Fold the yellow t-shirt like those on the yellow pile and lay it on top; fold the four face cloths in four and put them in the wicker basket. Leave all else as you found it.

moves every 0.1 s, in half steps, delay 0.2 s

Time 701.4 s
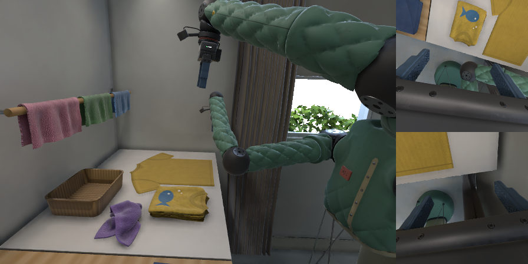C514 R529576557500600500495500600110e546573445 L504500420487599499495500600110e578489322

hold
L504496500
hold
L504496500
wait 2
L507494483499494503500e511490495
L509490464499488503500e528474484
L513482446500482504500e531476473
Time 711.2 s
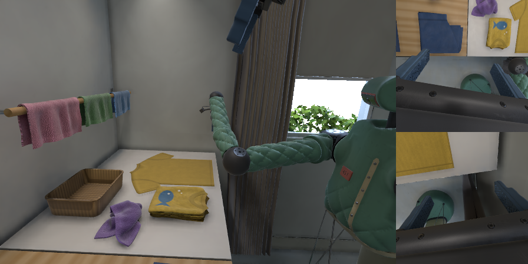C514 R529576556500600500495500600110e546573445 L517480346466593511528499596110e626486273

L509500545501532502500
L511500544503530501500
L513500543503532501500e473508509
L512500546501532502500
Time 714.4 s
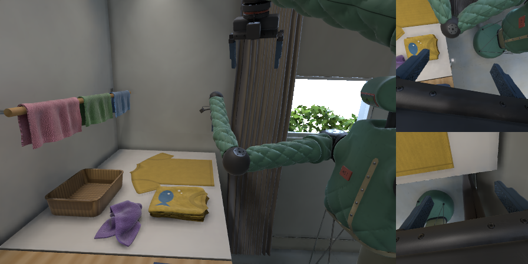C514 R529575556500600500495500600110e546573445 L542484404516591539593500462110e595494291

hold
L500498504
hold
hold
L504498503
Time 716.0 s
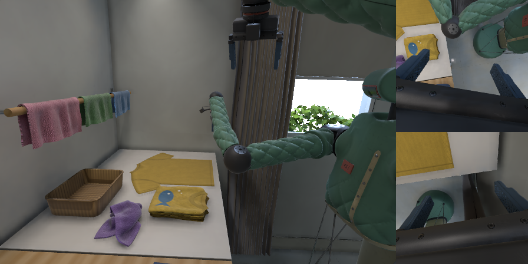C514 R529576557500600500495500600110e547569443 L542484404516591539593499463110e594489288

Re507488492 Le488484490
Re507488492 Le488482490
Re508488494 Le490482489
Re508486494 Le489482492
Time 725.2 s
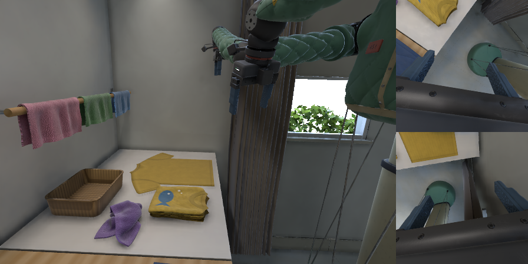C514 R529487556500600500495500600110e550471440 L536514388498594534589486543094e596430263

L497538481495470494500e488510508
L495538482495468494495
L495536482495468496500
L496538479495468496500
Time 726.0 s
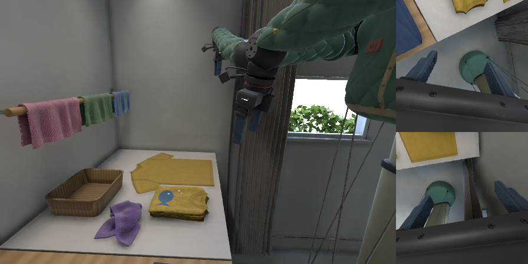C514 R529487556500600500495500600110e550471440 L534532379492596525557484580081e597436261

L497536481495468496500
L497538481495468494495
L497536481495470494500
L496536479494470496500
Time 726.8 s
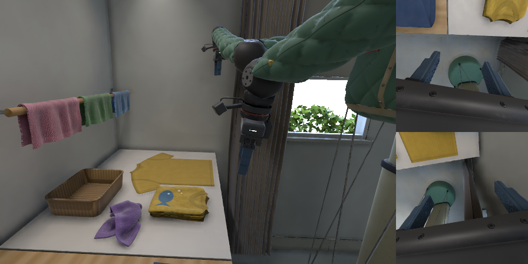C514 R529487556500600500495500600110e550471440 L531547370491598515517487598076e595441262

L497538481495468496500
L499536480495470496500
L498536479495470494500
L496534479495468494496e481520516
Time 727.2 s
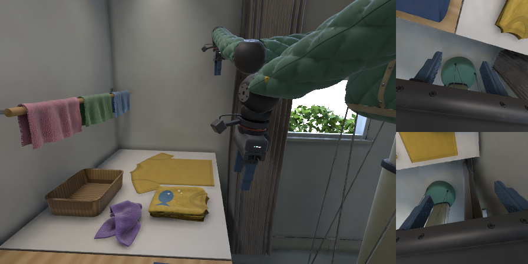C514 R529487556500600500495500600110e550471440 L530556365492599510494489599069e594444263

L497536481495468494500e481520516
L497536481495470496500e483522515
L499536480495470496500e485524514
L498538479495468496495e485526514
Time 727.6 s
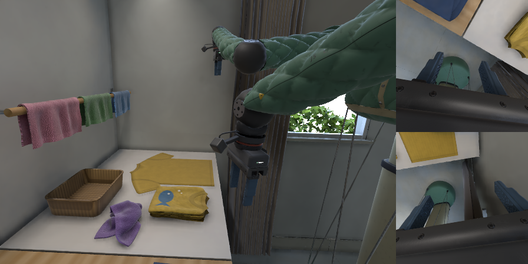C514 R529487556500600500495500600110e550472440 L529564360495600505471494595065e592448264

L498536479495468494500
L499534480495470496500
L499518489496482497500
hold
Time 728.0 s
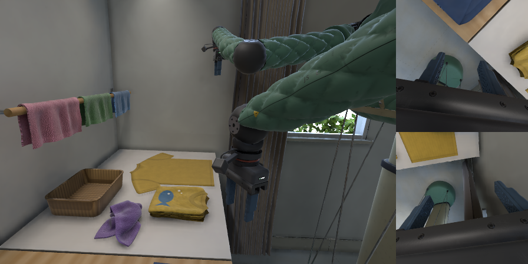C514 R529487556500600500495500600110e550471440 L528573355499600501448499585060e591453266

hold
hold
hold
hold
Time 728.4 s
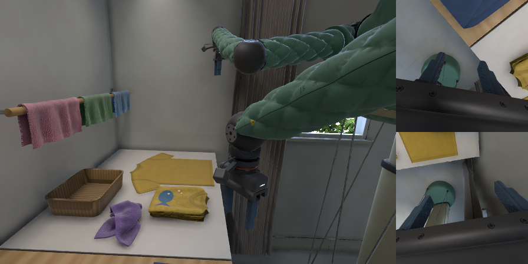C514 R529487556500600500495500600110e550471440 L528575354500600500444500583060e591453266

L503496501
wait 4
R503496505
R502494508503500501500
R501492511505502502500e504520503
R500490513508502503500e505526504
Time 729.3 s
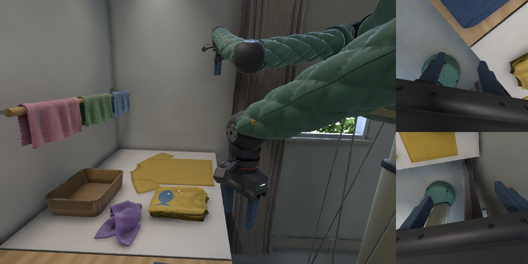C514 R529487557500600500495500600110e550471441 L528575354500600500444500583060e591453266

R499486516511502504500e505526504
R498482519512502505500e505528504
R497478520514504506500e506538508
R495476521517504507500e508544512
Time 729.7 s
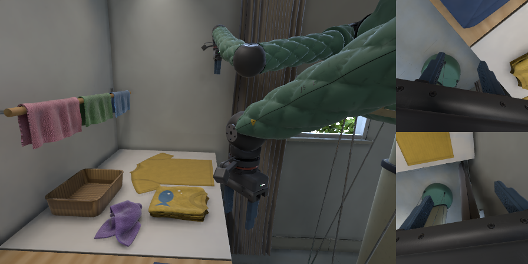C514 R529484559498600507496493600110e551476442 L528575354500600500444500583060e591453266

R493474522519502506500e510548511
R490470521520502508500e511550512
R488468517522502509500e514556513
R485466514524500508500e516560514
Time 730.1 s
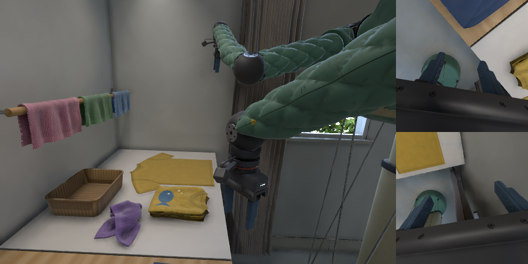C514 R527480562494598517499482598110e551483444 L528575354500600500444500583060e591453266

R482462509525500510500e518562518
R479460504528498511500e522566518
R473460496529496512500e526572516
R469460487529494512500e528574519
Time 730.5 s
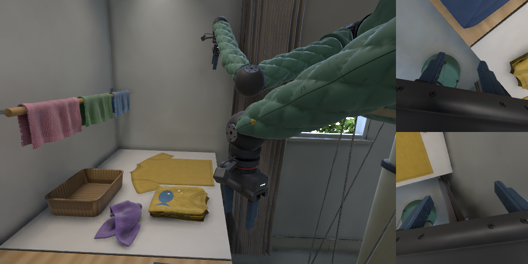C514 R523472564488593536501464593110e555497449 L528575354500600500444500583060e591453266

R467462479529492512500e531576522
R462466470529490512500e536578522
R459474458527488513500e540578522
R456486448522488513500e544580525
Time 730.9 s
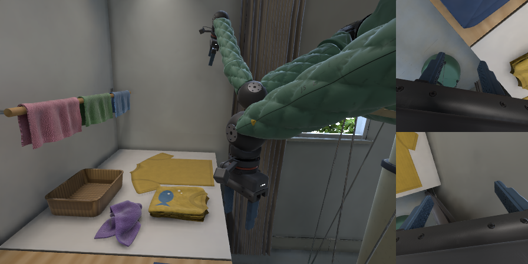C514 R516464560479581554501445584110e561512453 L528575354500600500444500583060e591453266

R453500439519486515500e550582528
R452516432514484513500e554582531
R454534427508484512500e557580532
R457550421504484512500e559578533
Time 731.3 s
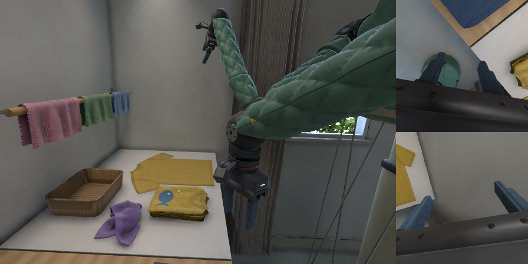C514 R506462548466569563500432574110e571529459 L528575354500600500444500583060e591453266

R458566414499484512500e566580536
R465580408495484507500e569576539
R473592406493482504500e572572540
R481604402489482501500e574568539
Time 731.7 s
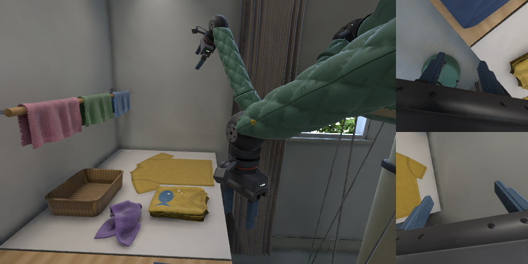C514 R497474531454565561497430572110e584545467 L528575354500600500444500583060e591453266

R489612400487484500500e574564539
R501620396485484497500e576560540
R511628393483484493500e580556538
R523632392482484491500e580550538
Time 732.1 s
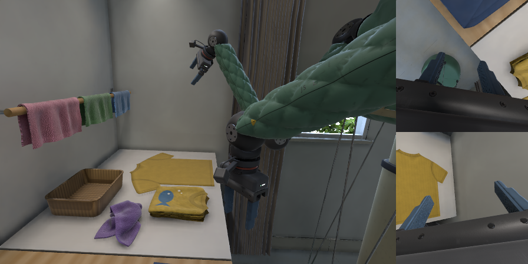C514 R493492512448567552490434575110e596556473 L528575354500600500444500583060e591453266

R535634388483484488500e581546535
R548634386482484487500e580540533
R557632383481486485500e575536529
R570630381480486483500e576532526
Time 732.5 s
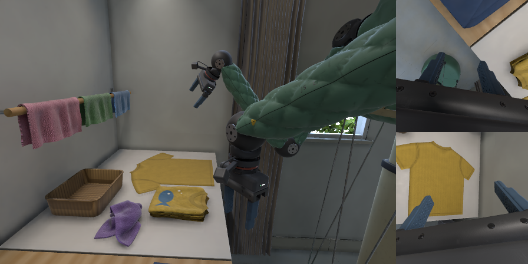C514 R498523486447576537476445580110e618569483 L528575354500600500444500583060e591453266

R581624381480486483500e572528522
R591618380479488481500e571522520
R599612382481488480500e566520516
R607604385481488480500e564516512
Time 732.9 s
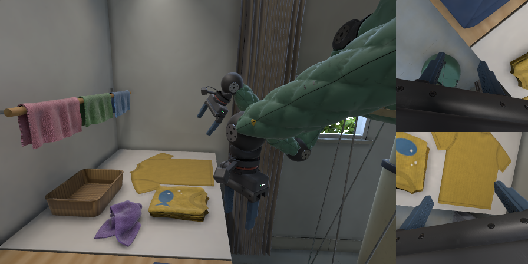C514 R510546464453585524464457583110e632575488 L528575354500600500444500583060e591453266

R610592395481490480500e559514510
R614582402483492480500e556510508
R611574410485492479500e550508506
R609566420486492480500e546506506
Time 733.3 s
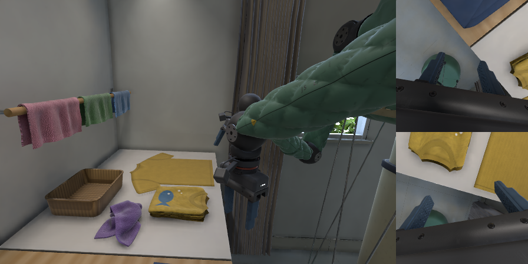C514 R532568440463592510453473584110e647579492 L528575354500600500444500583060e590453266

R602554432486494482500e538506505
R596546442489496483500e536504504
R585538450492496484500e528502502
R574530460493498486500e522502500
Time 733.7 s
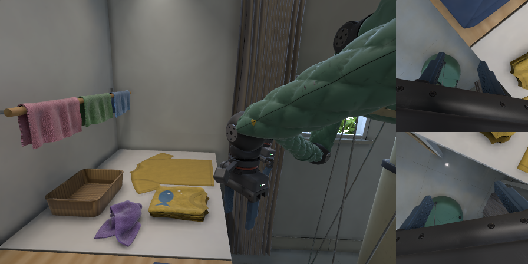C514 R557584421477597498446489583110e661581495 L528575354500600500444500583060e590454267

R562524468494498488500e518502500
R549516477495498491500e513502498
R535510485497498495500e505500497
R519504493498500496500e498500496
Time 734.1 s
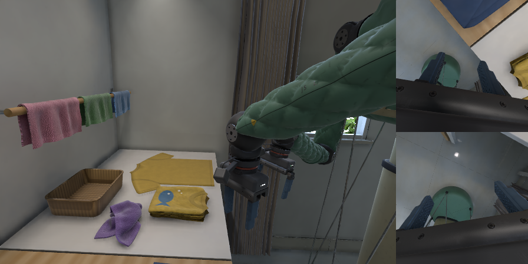C514 R570590413486599494444497583110e666581496 L528575354500600500444500583060e590454267

R506500499e493500495
hold
hold
hold
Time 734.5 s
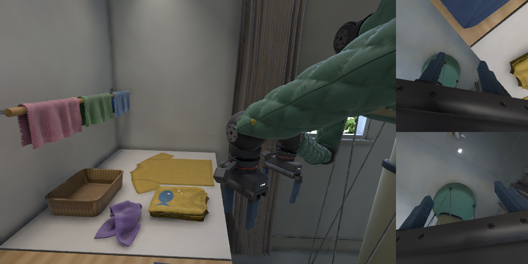C514 R575592411489599492443500582110e668581496 L528575354500600500444500583060e590453267

hold
hold
R504496503
R505494504
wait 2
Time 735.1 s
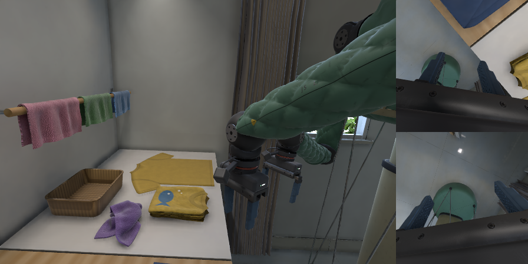C514 R575591411489599492443500582110e668581496 L528575354500600500444500583060e590453267

hold
Le502514499
Le511538495
Le520550487
Le521554489
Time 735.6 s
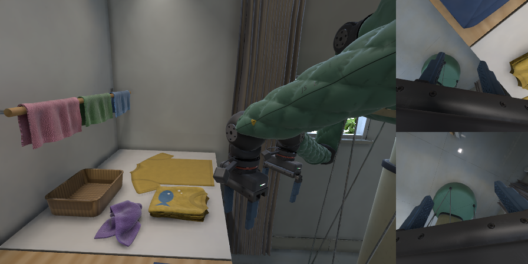C514 R575591411489599492443500582110e668581496 L528575354500600500444500583060e591454266

Le521554492
Le520556495
Le521554494
Le519552497
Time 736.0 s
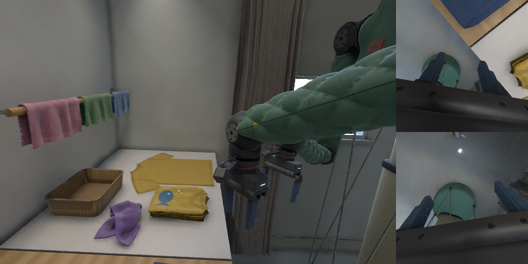C514 R575591411489599492443500582110e668581496 L528575354500600500444500583060e595464263

Le521550496
Le520552499
Le521554501
Le520554503
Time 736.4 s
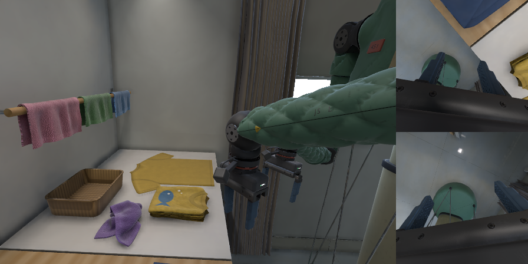C514 R575591411489599492443500582110e668581496 L528575354500600500444500583060e600474262

Le520552503
Le519552506
Le519550506
Le518548509
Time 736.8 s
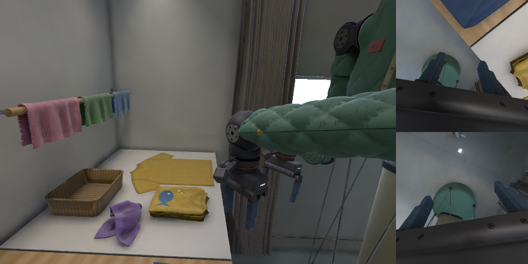C514 R575591411489599492443500582110e668581496 L528575354500600500444500583060e605484261

Le518548509
Le519552511
Le520554512
L502496504e519552515
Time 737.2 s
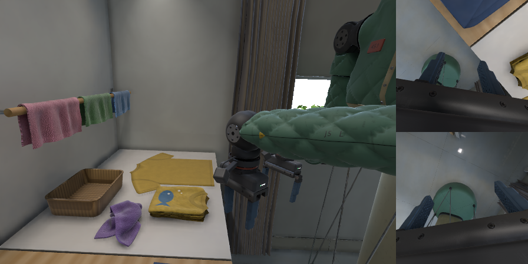C514 R575591411489599492443500582110e668581496 L528575354500600500444500583060e610494262

Le513538512
hold
hold
hold
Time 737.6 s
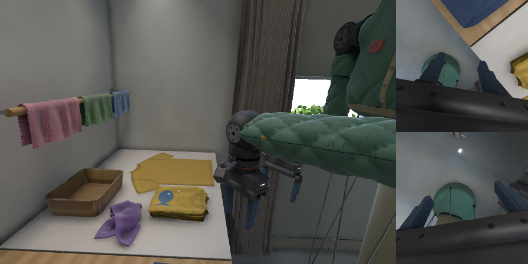C514 R575591411489599492443500582110e668581496 L528575354500600500444500583060e614504264

hold
B501500499
B504502495
B509504487
B514506479
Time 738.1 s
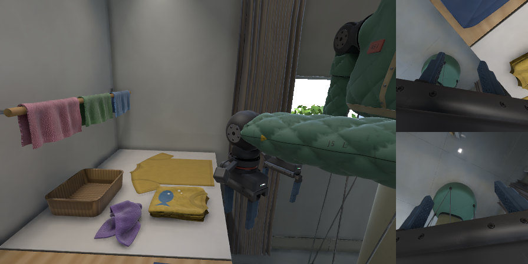C514 R575591411489599492443500582110e668581496 L528575354500600500444500583060e614503264

B520509472
B525511466
B530513459
B533514454
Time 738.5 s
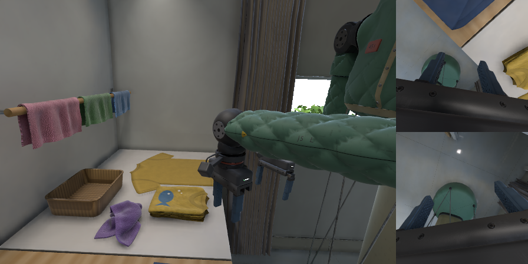C514 R569591415488599493448500585110e666581495 L519575361500600500448500586060e600504266

B537515448
B539516445
B541516443
B542517442
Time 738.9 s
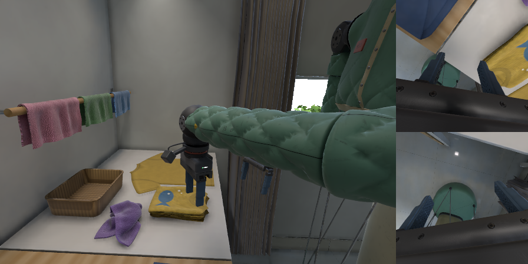C514 R553591427487599495461500592110e660581491 L495575381500600500462500592060e556504277

B544518439
B543517440
B542517442
B540516445
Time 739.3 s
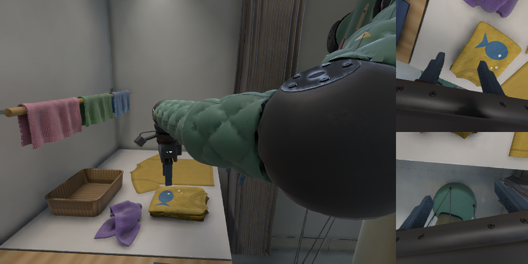C514 R537591444487599497477500597110e654581489 L473575408500600500478500597060e515503295

B537515449
B534514453
B529512459
B525510465
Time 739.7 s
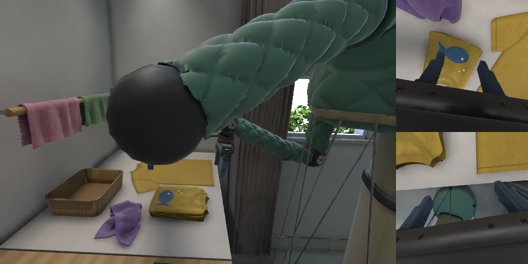C514 R525591461487599499493500600110e648581487 L456575436500600500493500600060e482503317

B520508472
B515507479
B510505486
hold
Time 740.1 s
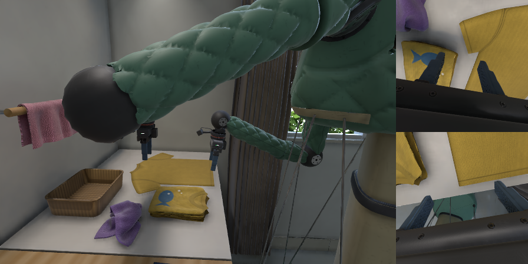C514 R520591473487599500502500600110e645581487 L448575454500600500503500600060e464503331

hold
hold
hold
hold
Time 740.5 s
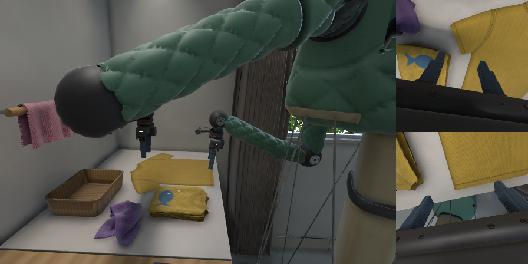C514 R519591475487599501504500600110e644581487 L447575457500600500504500600060e462503333

hold
R501506502499500498494 L500510500
R504512500499500498486 L500522500500500500496
R506516499501500497500 L500532500
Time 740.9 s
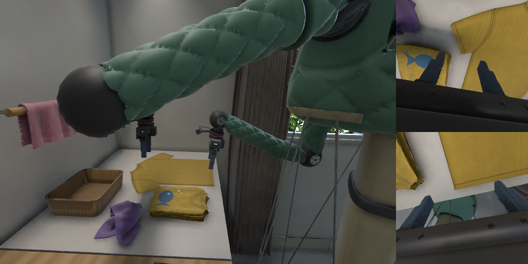C514 R519591475487599501504500600110e644581487 L447575457500600500504500600060e462503333

R506518499500500496490 L499536498500500500495
R504524500500500496500 L499542498
R504526500500500496489 L498546501500500500496
R504528500500500496500 L496550502
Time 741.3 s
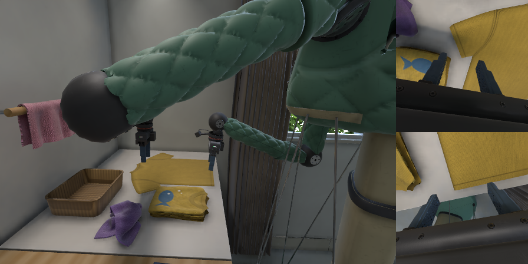C514 R519595475489599501504500600086e644581487 L446582457500600500504500600054e463506334

R504528500499500494489 L496552500501500502497
R505530502499500494500 L495552498
R504528500500500496490 L496554497e504518516
R504528500500500496500 L497550499
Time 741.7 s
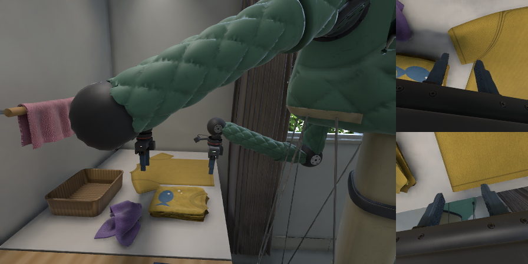C514 R520602475494600500504500600064e645581487 L445594457500600500504500600047e466511335

R504526500500500496492 L496546502500500500495
R505524502500500496500 L498544501
R504522500500500496494 L497540499
R504518500498500496500 L497536499
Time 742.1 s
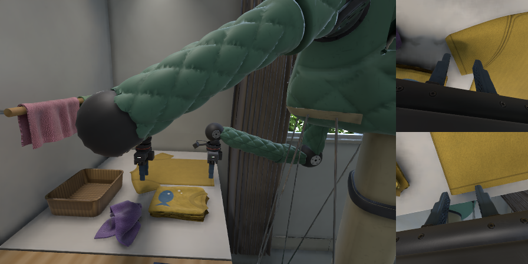C514 R520608475497600500504500600046e645582487 L444605456500600500504500600042e467515338

R504514500498500496500 L498528501
R503508501 L500514500
L503502501
hold
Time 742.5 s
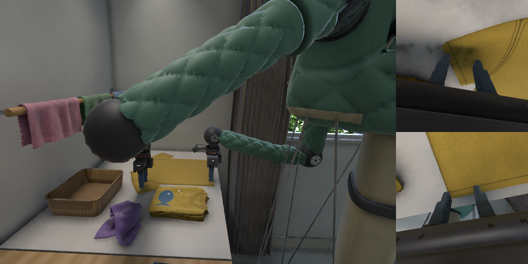C514 R521612475500600500504500600040e644582486 L443612456500600500504500600042e468517339

hold
R503506501 L502504499
R503512501 L502510499
R503510501 L503508501
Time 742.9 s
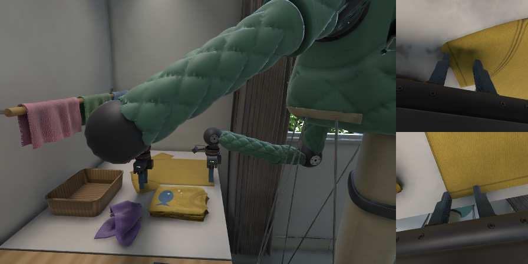C514 R520613475500600500504500600040e644582486 L443613456500600500504500600042e468518339

hold
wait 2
R504500498 L502500499
R502504499 L502502499
hold
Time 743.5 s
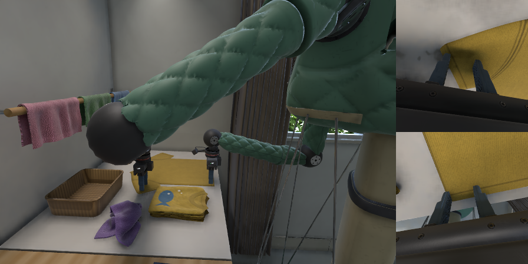C514 R520614475500600500504500600040e645582486 L443614456500600500504500600042e468518340

L503498501
hold
hold
R504500500 L504500500
R504502500 L504502500
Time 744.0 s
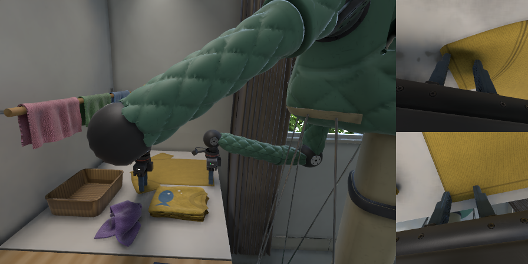C514 R520615475500600500504500600040e645582486 L442615456500600500504500600042e469519340

R503502501
hold
hold
hold
